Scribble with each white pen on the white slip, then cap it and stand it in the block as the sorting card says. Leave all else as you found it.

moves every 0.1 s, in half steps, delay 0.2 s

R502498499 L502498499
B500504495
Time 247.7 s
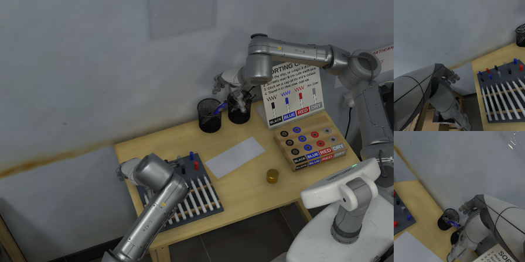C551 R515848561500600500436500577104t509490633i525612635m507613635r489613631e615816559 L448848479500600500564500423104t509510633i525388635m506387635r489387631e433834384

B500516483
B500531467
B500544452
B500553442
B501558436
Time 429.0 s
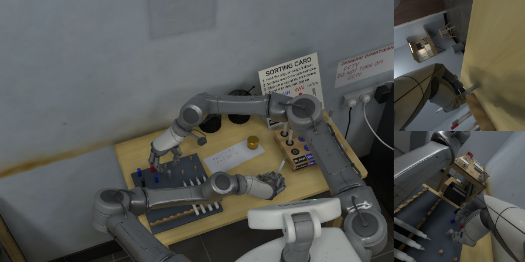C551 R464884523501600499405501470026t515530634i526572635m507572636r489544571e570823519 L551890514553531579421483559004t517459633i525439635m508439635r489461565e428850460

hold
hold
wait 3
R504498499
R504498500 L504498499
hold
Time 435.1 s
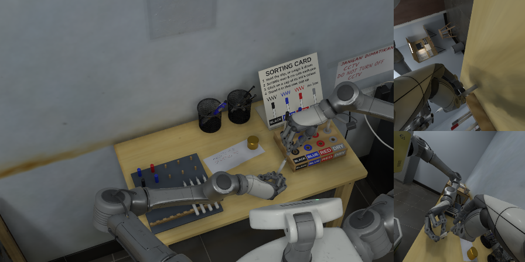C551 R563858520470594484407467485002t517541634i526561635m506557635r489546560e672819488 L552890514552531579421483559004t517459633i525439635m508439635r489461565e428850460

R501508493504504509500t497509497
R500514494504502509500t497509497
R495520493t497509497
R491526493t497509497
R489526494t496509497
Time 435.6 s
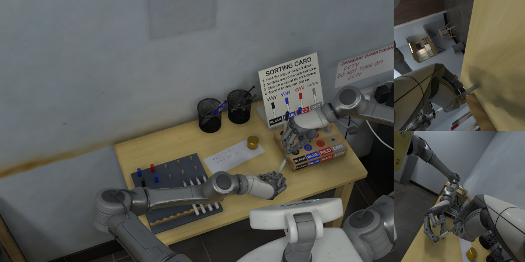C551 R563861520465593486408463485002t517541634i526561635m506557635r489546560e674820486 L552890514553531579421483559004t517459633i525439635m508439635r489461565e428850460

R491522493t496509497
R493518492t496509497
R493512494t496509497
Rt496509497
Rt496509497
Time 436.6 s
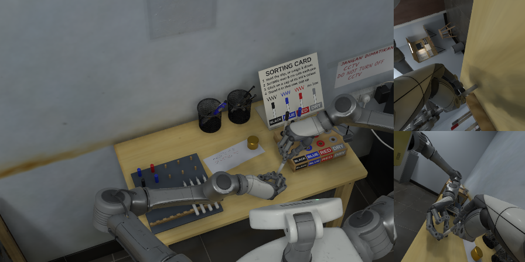C551 R560868519465593486408463485002t517541634i526561635m506557635r489546560e673823488 L552890514552531579421483559004t517459633i525439635m508439635r489461565e428850460

Ri500501500
Rt500499500i500501500m500502500
Ri500501500m500502500
Rt499495500i500505500m500506500
Rt499495500i500507500m500511500r500498505
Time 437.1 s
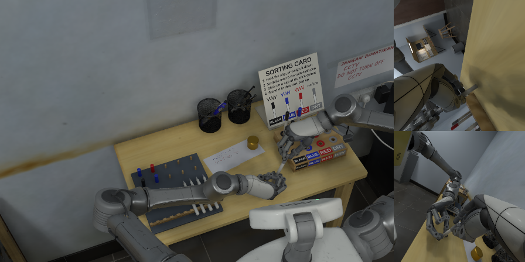C551 R560868519465593486408463485005t517539634i526563636m506558635r489546560e673823488 L552890514552531579421483559004t517459633i525439635m508439635r489461565e428850460

Ri500505500m500508500r500499506
Ri500501500m500504500r500499507
Ri500498500r500499506
Rm500499500
R501492497r500499503
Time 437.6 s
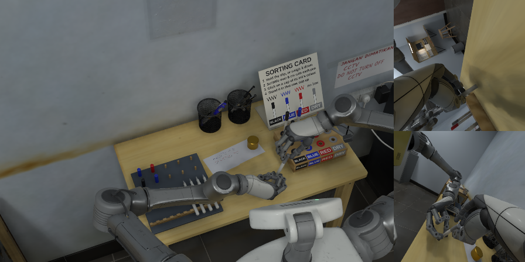C551 R560868519465593486408463485018t516534634i526568636m506568635r489545567e673823488 L552890514552531579421483559004t517459633i525439635m508439635r489461565e428850460

R506482500499500496500
R511474500500500494500
R512474502500500494500
R515482505
R517496510499498498500
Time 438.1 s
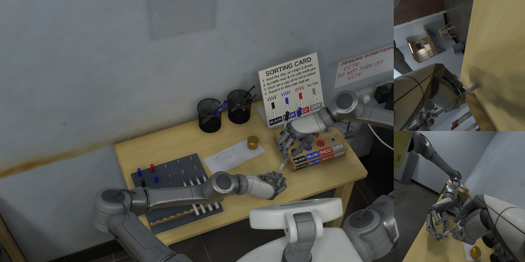C551 R562864519467593486407465486017t516534634i526567636m506567635r489543571e673821487 L552890514553531579421483559004t517459633i525439635m508439635r489461565e428850460

R515506509
R509510505
R500512500
R487514494
R482518492
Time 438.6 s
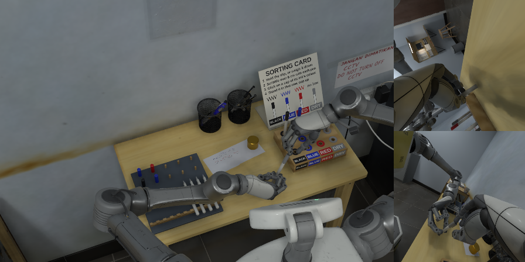C551 R566865521468594485407466485017t516534634i526567636m506567635r489543571e674821487 L552890514552531579421483559004t517459633i525439635m508439635r489461565e428850460

R484522493i500504501
R489522494i501508503
Ri502513505
Ri502517506
Ri503520507
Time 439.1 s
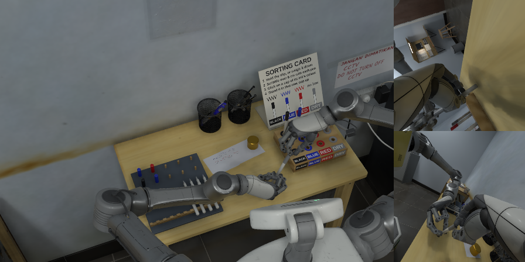C551 R563866521468593485407466485011t516534634i524555630m506567635r489543571e673822488 L552890514552531579421483559004t517459633i525439635m508438635r489461565e428850460

Ri503522507
R500512496i504524508
R511502500i504526507
R511496500i504524506
R506492498i503517502
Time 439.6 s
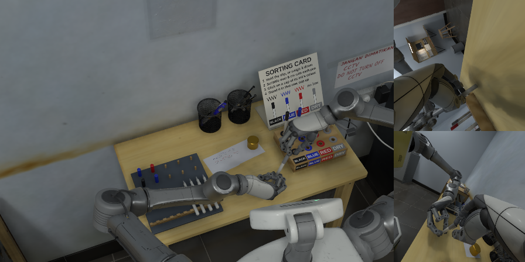C551 R564865521468593485407466485015t516534634i525564635m506567635r489543571e673822488 L551890514552531579421483559004t517459633i525439635m508439635r489461565e428850460

R495490493i501507501
R484488487i499493499
R478494483i498485498
R481508486i498485497e493500509
R487520490
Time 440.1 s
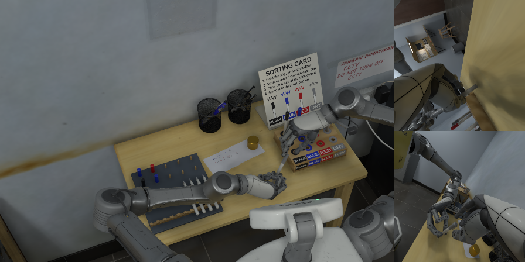C551 R564863520469594485407466485023t516534634i528579638m506567635r489543571e673821487 L552890514553531579421483559004t517460633i525439635m508439634r489461565e428850460

R488528492
R491524493
R496510495
hold
hold
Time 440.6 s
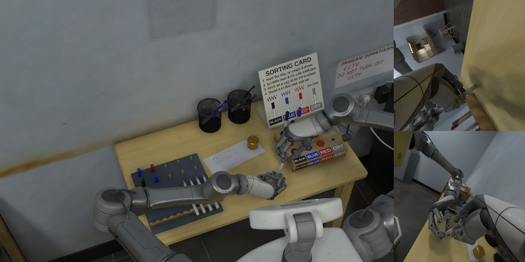C551 R561869518469594485407466485017t516534634i526567636m506567635r489543571e672822489 L552890514552531579421483559004t517460633i525439635m508439634r489461565e428850460

Rt501503500i500496500m501496500 Lt503486495i499507497m499506497
Rt501505500i500494500m501495500 Lt500501500i500501500m500501500
Rt501505500m500495500 Li500499500m500499500
Rt501505500i500494500m500494500
Rt501505500i500494500m500494500 Lt500499500i500498500m500499500
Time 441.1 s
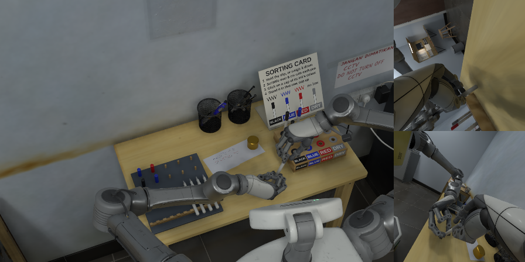C551 R561869518469594485407466485010t516537634i526563636m507563636r489543571e672822489 L552890514552531579421483559007t517462634i526439635m508438635r489461565e428850460

Rt500500499i500494500m500499500 Lt500500499m500499500
Rt500505498i499498499m500498498 Lt500503500i500496500m500496500
Rt501511496i498497498m499495497r500500498 Lt499504499m500496499
Rt501513496r500500497 Lt500503500r500500501
Rt501512497i499496498r500500497 Li500498500m500498500r500498504
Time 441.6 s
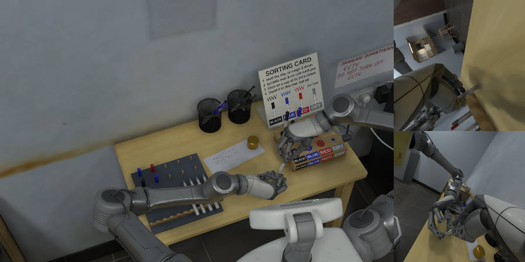C551 R561869518469594485407466485004t517539634i526558636m507560635r489543571e672822489 L552890514552531579421483559012t516463633i525435635m508435635r489461565e428850460

Rt501510497i499495498r500500497 Lt500501501m499499501
Rt500509497r500500497 Lr500497504
Rt500509497m500494497r500500497 L494492490r500498503
Rt500509497r500501497 L486482476r500498502
R503490503t500509497r500501497 L470472469491494499500
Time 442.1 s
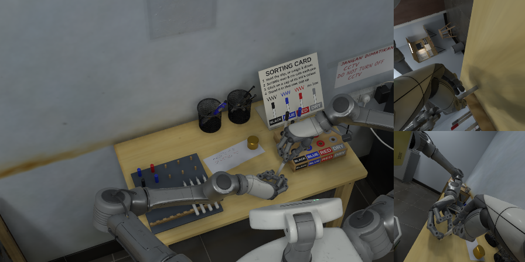C551 R561869518469594485407466485002t517541634i526559635m506560635r489543566e672822489 L552890514553531579421483559018t516466634i525433635m507432635r489458569e428850460

R514476514t500509497r500501497 L450464473475486497500
R515454516504506490500t500509497r500501497 L433460479458476493500
R504432509512514471500t500510497m500495498 L421458486446470489500
R503422507516520459500t500510497r500501499 L412460490437466489500
R521426520516524455500t500512496i498494498m500494497r500501499 L403468489435464488500
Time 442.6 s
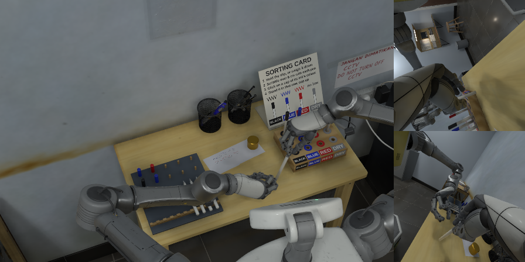C551 R563863521473596488405472487002t517541634i526559635m507560635r489545561e672820488 L539882507544547577413498550018t516466634i525432635m507432635r489457571e420837454

R557446540514520464500t500513495i498493497m499493496 L398482487435464489500
R592470558t500514495m499492496 L389496482435464489500
R616490568502502495500t500514495 L383508478435464489500
R622498572499500498500t500513495 L380518475435464489500
R611498572t500513496 L380522475438466490500
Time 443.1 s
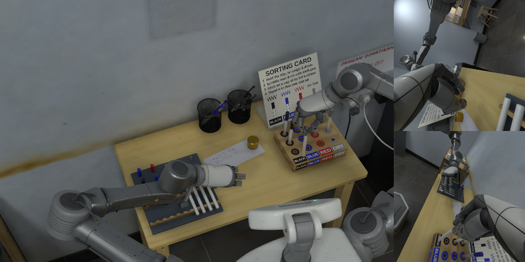C551 R578849532499600500400499500001t517542634i525558635m506560635r489546560e671808485 L511879503530582549405528511018t516466634i525432635m507432635r489457571e408817437

R597502571t499513496 L387524477442468491500
R570512560t499513496 L413528481455476495500
R537524539t499514495 L448534489473486498500
R512524519t499514495 L476530494489494500500
R502514506t499511496i499495498m500494497 L490520496496498501500
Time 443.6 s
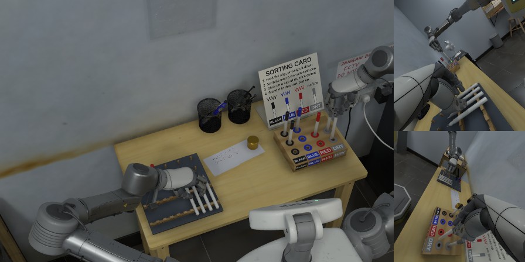C551 R603851549499600500400499500001t517542634i525558635m506560635r489546560e674810482 L485885496529595514410532470018t516466634i525432635m507432635r489457571e403806421

R500504500t498509497i499496499m500495498
Rt498509497
Rt498509497
Rt498509497i499495498
Rt498509497
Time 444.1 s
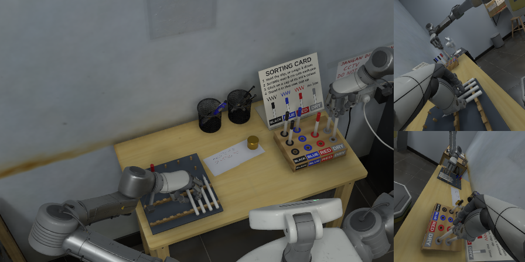C551 R604854551500600500400500500002t517542634i526559636m506560635r489546560e674811483 L483889495529595511411531467018t516466634i525432635m507432635r489457571e402807421

Rt498509497
Rt497509497
Rt497509497
Rt497509497
Rt497509497
Rt497509497
Rt497509497
Rt497509497
Rt497509497
Rt496509497
Rt496509497
Rt496509497 L497502497t500499500i500501500m500501500
R502498499t496509497 L497512499499500498500t500497500
R503498503t496509497e497498503 L497524499t501488497i499505499m499506498r500500498
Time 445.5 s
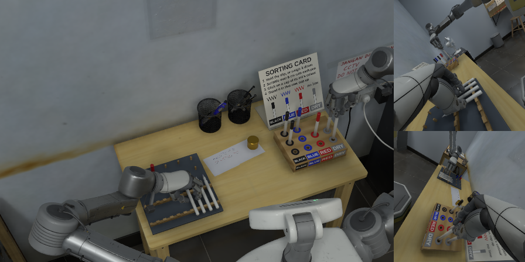C551 R604854551500600500400500500002t517542634i526559635m506560635r489546560e674811483 L483889495529595511411531467018t516466634i525432635m507432635r489457571e403807422

R503502501t496509497e497498503 L497526499t499500500i500499500m499500500r500500501
R499504498t496509497e497498503 L499522498t500492498i500504499m500505499r500500499
Rt496509497 L501516497t499505502i501499501m501498502r500500501
R499502498t496509497 L499510498t500497499i500502499m500501499
R499502498t496509497 L499508496t499506502i500498501m500498501
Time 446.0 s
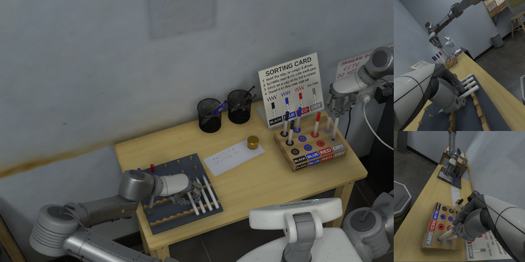C551 R604855552500600500400500500002t517542634i526559635m506560635r489546560e674811483 L482894495529595511411531467010t517461633i525434635m506435634r489457571e402811423

R499502498t496509497 L499508498t499504501
R499502498t496509497 Lm500499501
R499502498t496509497 Lt499507502
R499504498t496509497 Lt499508502
R499504498t496509497 Lt498509502
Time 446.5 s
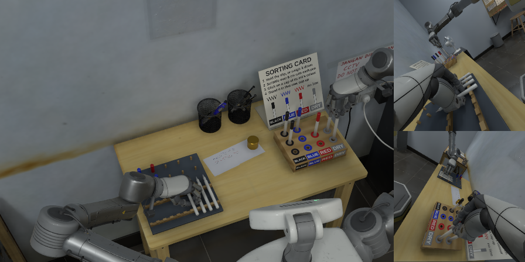C551 R604856552500600500400500500002t517542634i526559635m506560635r489546560e674811483 L482896495529595511411531467009t517460633i525434636m507434635r489457571e402813423

R499506498t496509497 Lt498510502
R497504499t496509497 Lt498511502
R497502497t496509497 Lt498512502m500499501
Rt496509497i499496499
R499498498t496509497 Lt498513503m501498501
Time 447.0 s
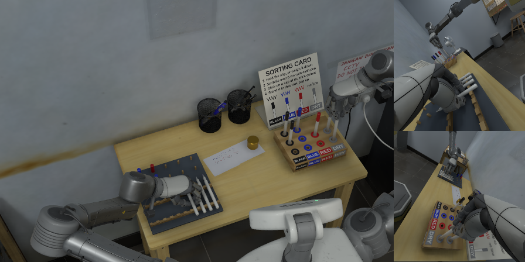C551 R605858552500600500400500500002t517542634i526559635m506560635r489546560e674811483 L482896495529595511411531467009t517460633i525434636m507435635r489457571e402813423

Rt496509497 Lt498513503
Rt496509496 Lt497514503
R499500498t496509496 Lt499504502i500504500m500499500
R500506500499500503500t496509496 Lt500500501i500505500
R500510500t496509497 Lt500499501i500506500
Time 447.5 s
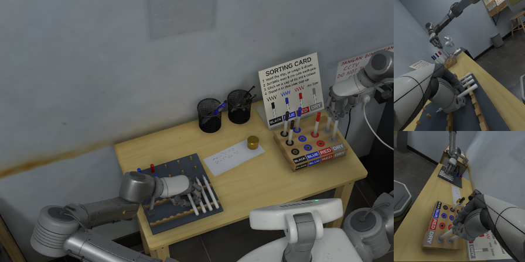C551 R605858552500600500400500500002t517542634i526559636m506560635r489546560e674811483 L482896495529595511411531467010t517461633i525435635m507435635r489457571e402813423

R503512501t496509497 Lt500498501i500501499
R502512499t496509497 Lt500493498i499508497m499505498r500500499
R499512498t496509497 Lt501483492i497514494m499511495r500500497
R499510498t496509497 Lt503474487i496519493m499515493
R499510498t496509497 Lt502475488r500500497
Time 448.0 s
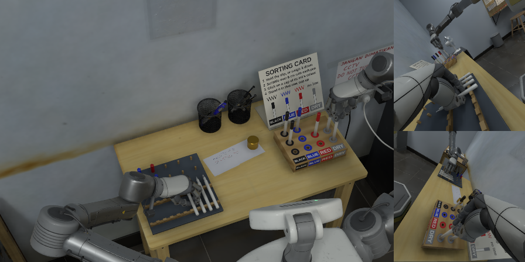C551 R605861552499600499400499500002t517541634i526559636m506560635r489546560e674812483 L482896495529595511411531467007t517458634i526435636m507434635r489457571e402812423

R499512496t496509497 Lt502475489r500500497
R499512496t496509497 Lt502475489r500500497
R499508498t496509497 L499492498t502475489r500499497
R499504498t496509497 L501472497t502475489r500499497
Rt496509497 L516456509495498498500t502475488r500499497
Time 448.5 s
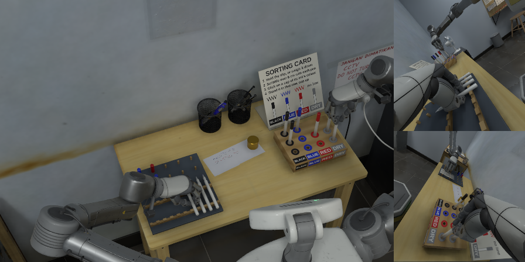C551 R605864552499600499400499500002t517541634i526559636m506560635r489546560e674813483 L482896495529595511411531467004t517457633i525437636m507436634r489457566e402813423

Rt496509497 L542450524484494493500t502474488m499511495r500499497
Rt496509497 L568454541477490490500t502474488
Rt496509497 L588460557471486488500t502474488r500499499
Rt496509497 L595464565467482487500t502474488r500498499
Rt496509497 L596464567466482486500t502474488
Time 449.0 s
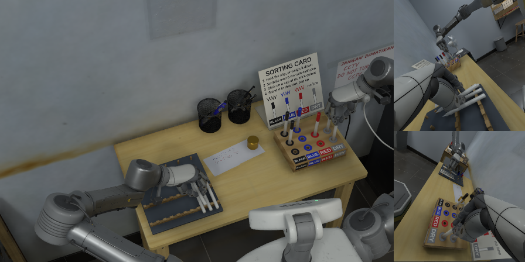C551 R605865552499600499400499500002t517541634i526559636m506560635r489546560e674813483 L491886500533594502414531460004t517458633i525438636m507437634r489455561e407806430

Rt496509497i499496498 L597464569468482485500t502474488
Rt496509497 L595466570468482485500t502474488
Rt496509497 L593470570468482485500t502474488
Rt496509498 L589476572468480485500t501474487
Rt496509497 L576494566471482486500t501474487
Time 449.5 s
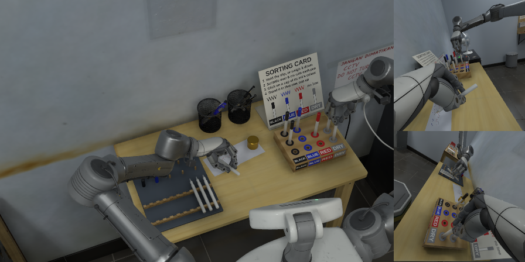C551 R605865552499600499400499500002t517541634i526559635m506560635r489546560e674813483 L516877518546586479425525439004t517458633i525438636m507437634r489453560e426801454

Rt496509497 L558518554473484487500t501474488
Rt496509497 L537536539478486489500t501474488
Rt496509497 L519542525484488491500t501474488
Rt496509497 L507534512489492494500t501474488
Rt496509497 L501516504t501474488
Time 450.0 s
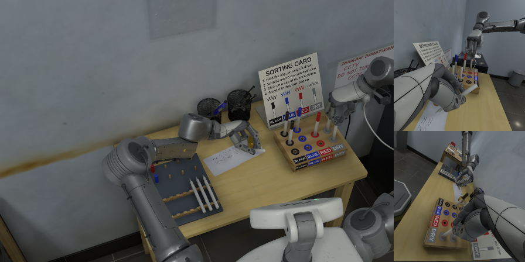C551 R605865552499600499400499500002t517541634i526559635m506560635r489546560e675813483 L535878533559573465437514424004t517458633i525438636m507437634r489453560e444807469

Rt496509497 Lt501474488
Rt496509497 Lt501474488
Rt496509497 Lt501474488
Rt496509497 Lr500503502
Rt496509497
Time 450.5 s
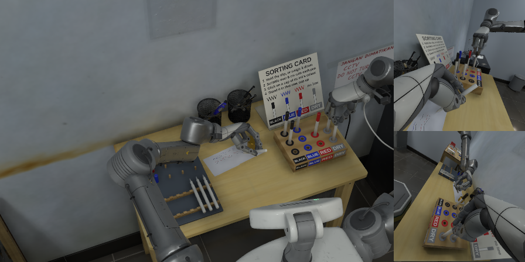C551 R605865552499600499400499500002t517541634i526559635m506560635r489546560e675813483 L537882535562569463440512421004t517458633i525438636m507437634r489453560e446811471

Rt496509497 Lr500503502
Rt496509497 Lr500503502
Rt496509497 Lr500503502
Rt496509497 Lr500503502
Rt496509497
Rt496509497
Rt496509497
Rt496509497
Rt496509497
Rt496509497
Rt496509497
Rt498505499i500498500m500497499 L499504498
Rt500499500i500499500m500499500 L501514497
Ri500501500m500501500 L502522495
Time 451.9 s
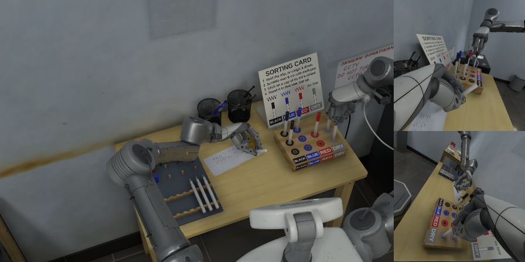C551 R605865552499600499400499500002t517541634i526559635m506560635r489546560e675813483 L536882535562569463440512421004t517458633i525438636m507437634r489460565e446811471

L501522491502500499500
Rt500500499i500502500m500501500 L497514488
Rt500499500i500502500m500501500 L491504484
Rt499495500i500506500m500506500r500500501 L485500484
Rt499491500i500509500m500510499r500498505 L482500488
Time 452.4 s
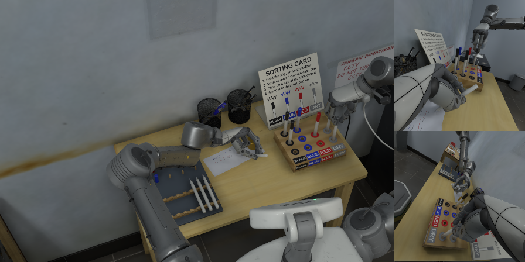C551 R605865552499600499400499500005t517539634i526560635m506561636r489546560e675813483 L537887534562570464439513421004t517458633i525438636m507437634r489460565e444815471

Rt498489500i500511500m500511500r500499506 L480500493
Rt498491500i500510500m500509500r500499506 L479500496
R499490498r500499506 L480498493
R499476498r500499505 L484498487
R499464496 L488498481
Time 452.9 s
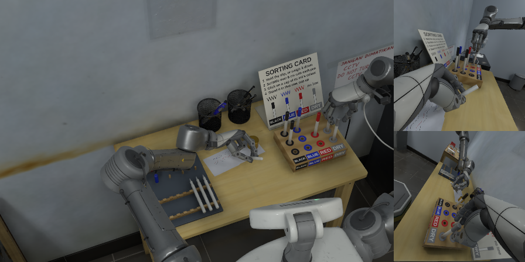C551 R605865552499600499400499500028t515528634i526573635m506573635r489545566e675813483 L532887532562570464440513421004t517458633i525438636m507437634r489460565e441815469

R499460496 L488498481
R499462498 L485498484
R499464498 L483500490
R499474498 L481500495
R499486496 L479498496
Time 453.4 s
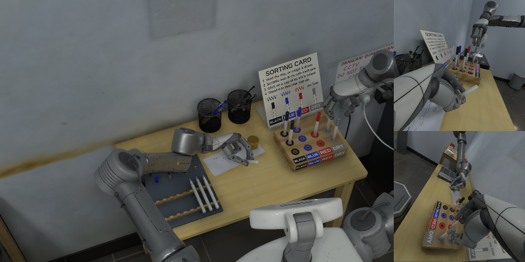C551 R605857552499600500400499500033t515526634i526576635m506575635r489544571e674811483 L529887529562570464440513421004t517458633i525438636m507437634r489460565e437814467

L480498493
L484500487
L486500482
L488500481
L485498484
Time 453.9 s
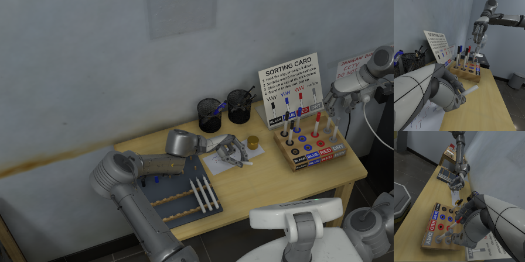C551 R605854552499600499400499500033t515526634i526576635m506575635r489544571e674811483 L524887527562570464440513421004t517458633i525438636m507437634r489460565e434814464

R499498498 L483498490
L480500493
L479500496
L480500493
L484498487
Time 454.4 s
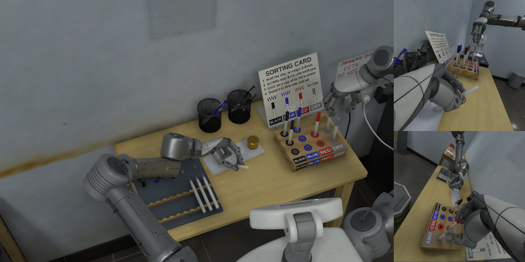C551 R605854552499600499400499500033t515526634i526576635m506575635r489544571e674811483 L520887524562570464440513421004t517458633i525438636m507437634r489460565e430813462

L486494486
L485486491
L492476490
L500464483
L507460475
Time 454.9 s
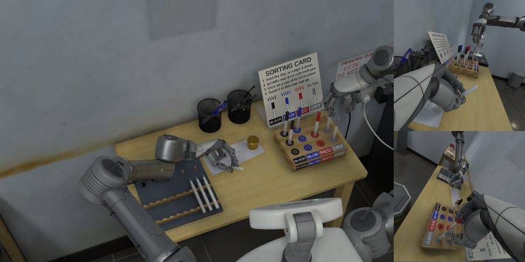C551 R605854552499600499400499500033t515526634i526576635m506575635r489544571e674811483 L516886522562570464440513421004t517458633i525438636m507437634r489460565e428812459

L512464471
L511474478
L506486487
hold
L499496498
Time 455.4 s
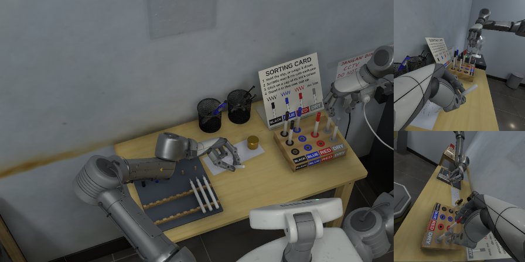C551 R605854552499600499400499500033t515526634i526576635m506575635r489544571e674811483 L518878517562570464440513421004t517458633i525438636m507437634r489460565e426805455

hold
hold
hold
Rt501503500i500497500m501496500 L507494495514506503500
Rt500504500i499498500m500498500 L517490493529514508500
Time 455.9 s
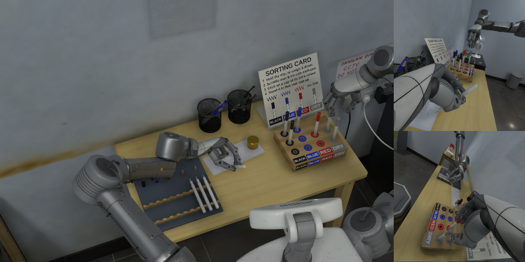C551 R605854552499600499400499500033t515526634i526576635m506575635r489544571e674811483 L518877517562569464440513421004t517458633i525438636m507437634r489460565e426805455

Rt501509498i499496499m500496498r500500498 L527484491546522512500
Rt500501500i500498500m500499500r500500501 L534480488560528515500
Rt500503500i500498500m500498500r500499500 L538478487569532515500
Rt499497501i500501501m500501501r500500501 L540480486571534515500
Rt500501500i500499500m500499500 L542486485571534515500
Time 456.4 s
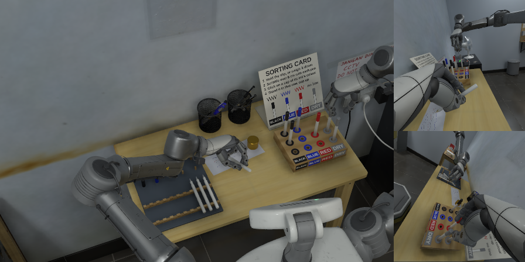C551 R605854552499600499400499500024t516532633i525572635m507572635r489544571e674811483 L524875516549585483425532442004t517458633i525438636m507437634r489460565e425806454

R494498496t500498500i501500500m500501500 L542492485571534517500
R474498489500498500500i500499500 L542500485571534517500
R451496479 L540510486571534515500
R421496469500496500500 L536518488572534514500
R396496460500494500500 L536520488573534516500
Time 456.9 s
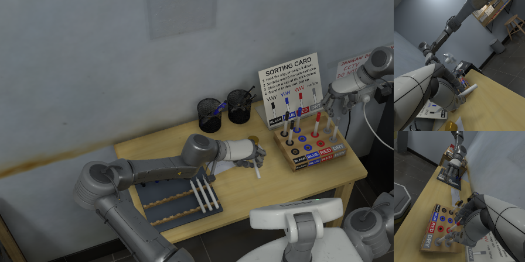C551 R602854551499600499400499499026t515530634i526571635m507572635r489544571e673811484 L535873515537588529408540495004t517458633i525438636m507437634r489460565e424812455

R381496455500494500500 L536522488571534517500
R377496452501494502500e457498548 L536524488571534515500
R375498451501494502500e449496551 L536524488571534515500
R371500453501494502500 L535526490569534515500
R370504455500494500500 L529532492560528515500
